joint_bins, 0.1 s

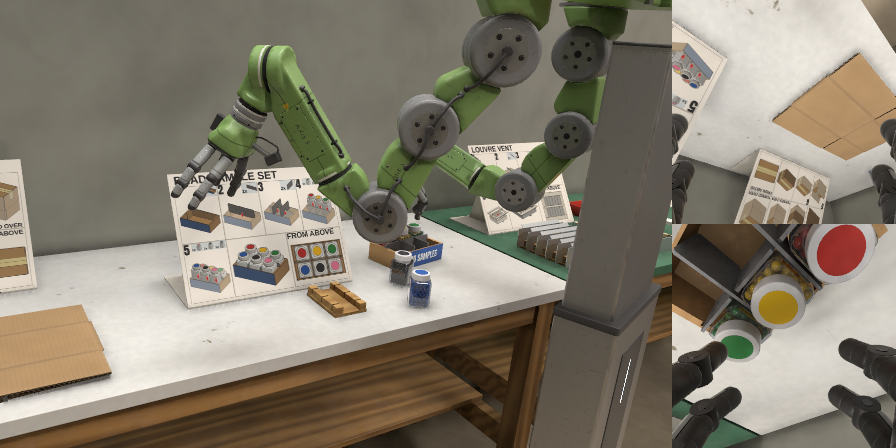R joints -6 -2 23 92 117 125 100, 521 -229 128, 24 -30 -93, 80 60 1, 76, tips 19 -46 147, 18 46 147, -18 40 147, -18 -40 147. L joints 37 38 -28 135 107 165 2, 476 486 302, 39 25 -89, -41 91 8, 126, tips 18 74 147, 18 -74 147, -18 -74 147, -18 74 147. Torso joints 847. Base. Camera -387 1157 594, 61 -74 -30, -76 -65 7

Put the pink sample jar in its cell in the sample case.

133 141 126 115 126 129 129 151 128 128 128 128 128 128 128 129 128 128 128 128 128 128 128 128 128 128 128 255 128 128 128 128 128 128 128 128 128 128 128 128 128 128 128 128
